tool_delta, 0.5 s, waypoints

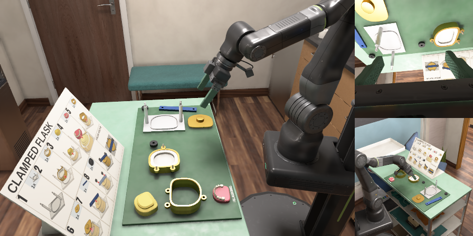R 77 446 790, -49 87 -1, 1 0 -100, 110. Base. Camera 652, -1 56 83, 100 2 0

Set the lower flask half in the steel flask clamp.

R528503554502500503500 B500500500
